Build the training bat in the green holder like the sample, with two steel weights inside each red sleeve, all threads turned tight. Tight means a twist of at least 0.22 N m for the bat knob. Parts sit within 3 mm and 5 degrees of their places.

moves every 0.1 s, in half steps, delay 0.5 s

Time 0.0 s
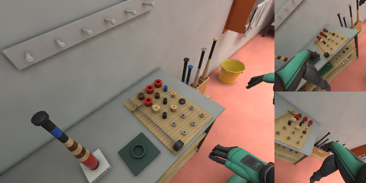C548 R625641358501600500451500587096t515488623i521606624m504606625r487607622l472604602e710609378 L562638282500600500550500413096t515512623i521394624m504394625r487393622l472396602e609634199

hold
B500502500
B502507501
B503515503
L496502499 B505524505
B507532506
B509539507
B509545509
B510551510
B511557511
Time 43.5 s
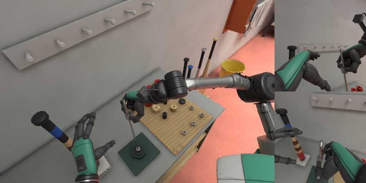C548 R478620322458584466436499577009t519529607i518562608m506545563r490543555l478542551e595608338 L458608306521544587546574452096t515512623i521394624m504394625r487393622l472396602e452652181

R500614502e495540517
R500614502e494536515
R502616500
R500612500
R500610500
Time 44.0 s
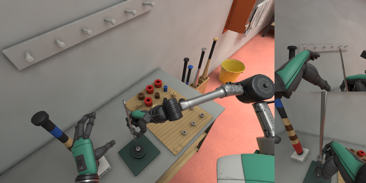C548 R478650322458584465436500577009t519529607i518562608m506545563r490543555l478542551e597617343 L458608306521544587546574452096t515512623i521394624m504394625r487393622l472396602e452652181

R500598500498500500500
R500570500
R500544500
R500518500
hold
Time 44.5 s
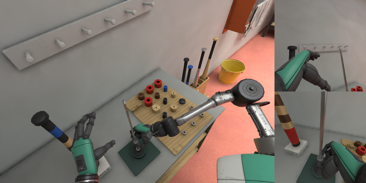C548 R478680323458584466436500577009t518529607i518562609m506545563r490543555l478542551e594628347 L458608306520544587546574452096t515512623i521394624m504394625r487393622l472396602e452652181

hold
hold
hold
hold
hold
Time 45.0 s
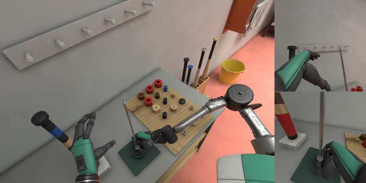C548 R478693323458584465436500577009t518529607i518562608m506545563r490543555l478542551e593634348 L459608306520544587546574452096t515512623i521394624m504394625r487393622l472396602e452652181

Rt499507498i502490496
Rt500502506i499499508m500500501r500500501
Rt499485516i497520517m500499505r500499502l500499501
Rt496471516i496537514m500498508r500498506
Rt498465508i499535505m500499508r500499506l501497505
Rt499475501m500500506r500499504l500500506
Rr500500502l501499506
Rt500494499i501504499r500500502
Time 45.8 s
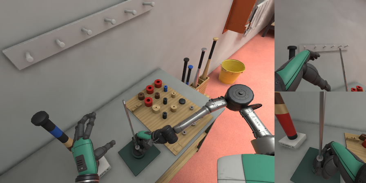C548 R478694323458584465436500577015t518526615i516567619m506544565r490543556l478541551e593635348 L459608306520544587546574452096t515512623i521394624m504394625r487393622l472396602e452652181

Ri500504499m500500501r500500502l501499502
Rr500500502
Ri500501500l500500501
Rt499503501i500498501r500499502
R512494508t499509501i500489502e512490500
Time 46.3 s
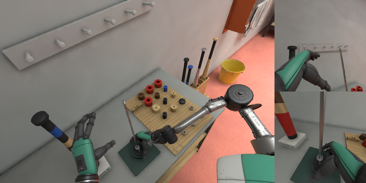C548 R478694323458584465436500577069t516489623i515603624m506543574r490541563l478539558e593635348 L458608306520544587546574452096t515512623i521394624m504394625r487393622l472396602e452652181

R528486524i500489501
R550478546t500506500i500494500
R564474566500502500500t500505500i500497500
R565476584500508500500t500505501i500495501r500500499
R553484599500514500500t500510501i500489501m500500497r500500498l501501498e568498497
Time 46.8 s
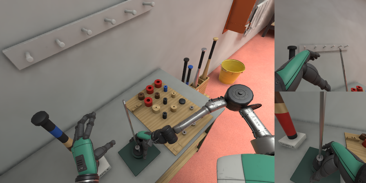C548 R479694324458584465436500577066t515492624i515601625m506543574r490540566l478539560e594634348 L458608306521544587546574452096t515512623i521394624m504394625r487393622l472396602e452652181

R540492607500520500500t500501500i500501500m499500500r500501500l501500500e552498495
R531496612502522500500i500504499m500500501r500500501
R527500613502524500500l500500501
R527502613500524498500
R527502613500524498500
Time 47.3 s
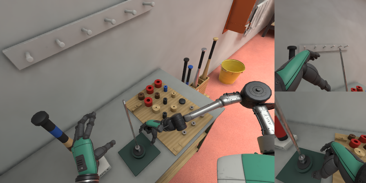C548 R493688342456584467441500580048t515503625i515589626m506543574r490540565l479539559e612632349 L459608306521544587546574452096t515512623i521394624m504394625r487393622l472396602e452652181

R527500613500524500500
R527500613500526500500e500500500
R525500613500526500500e492500501
R525500613502524500500e486500502
R527502613502524500500
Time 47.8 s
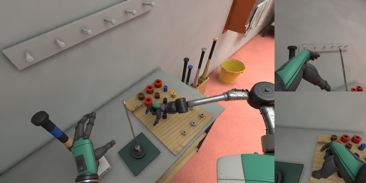C548 R500688371451584477458501591052t515501625i515593625m506543574r490540566l479539560e618634348 L458608306520544587546574452096t515512623i521394624m504394625r487393622l472396602e452652181

R527500613502524500500
R525500611500524500500
R525502613500524500500
R525504613502522500500
R525506613502518500500
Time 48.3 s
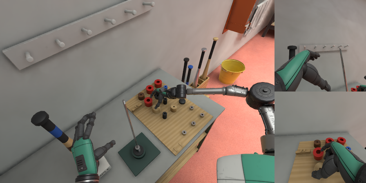C548 R507688400447584488478500598052t515501625i515593625m506543574r490540566l479539560e616635349 L458608306520544587546574452096t515512623i521394624m504394625r487393622l472396602e452652181

R525506615502512500500
R521508602500508500500
R515506579
R508506549
R506504525
